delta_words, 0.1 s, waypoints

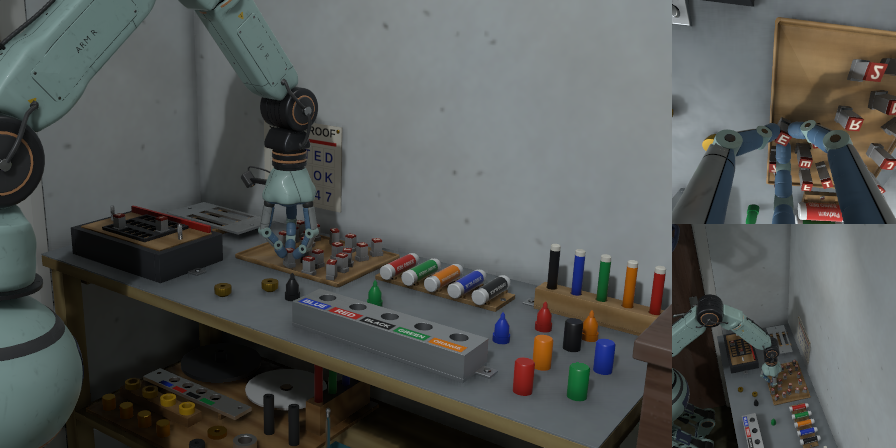R -76 479 1399, 0 100 0, 88 0 47, 13, tips 0 -14 146, 13 7 146, -14 7 146. Base. Camera 517, 0 29 96, 100 -1 0

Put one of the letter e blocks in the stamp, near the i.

R left 31 up 52 away 10 ccw 16 close 13t500509496i486493492m514493493 B500500500
